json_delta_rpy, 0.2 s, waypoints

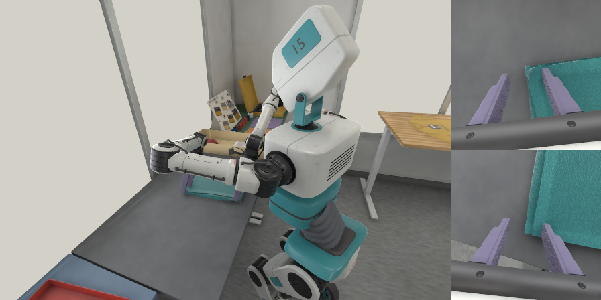R 278 148 44, 7 34 -94, 54 -80 -25, 56. L 497 292 44, 14 34 -93, 55 -81 -21, 56. Base. Camera -271 631 676, 69 -54 -47, -64 -77 -6

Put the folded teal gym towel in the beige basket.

{"right": {"position": {"x": 9.0, "y": -13.7, "z": 29.0}}, "left": {"position": {"x": 9.0, "y": -13.7, "z": 30.0}, "rotation": {"roll": 0.1, "pitch": 0.0, "yaw": 0.0}}, "base": {"forward": 0.0, "left": 0.1, "turn_left": 0.0}}
